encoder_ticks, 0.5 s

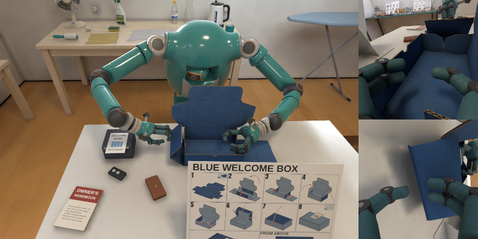R joints 73 70 -40 88 126 -74 -58, 529 -181 64, -12 77 -63, 20 64 74, 26, tips 0 -22 129, 12 21 131, -12 21 130. L joints 55 58 -32 103 -59 28 -163, 566 67 72, 37 -91 -19, -93 -34 -16, 37, tips 0 28 130, 12 -26 130, -12 -27 131. Torso joints 341. Base. Camera 1193 -158 734, -77 3 -64, 3 100 1
2877,2850,1591,3045,3479,1210,1383,26,0,-22,129,12,21,131,-12,21,130,2672,2705,1684,3220,1379,2363,192,37,0,28,130,12,-26,130,-12,-27,131,341,0,0,2048

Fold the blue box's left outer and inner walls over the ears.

2873,2836,1590,3044,3475,1221,1380,26,0,-22,129,12,21,131,-12,21,131,2656,2686,1699,3210,1390,2373,164,37,0,28,130,12,-26,131,-12,-26,131,341,0,0,2048
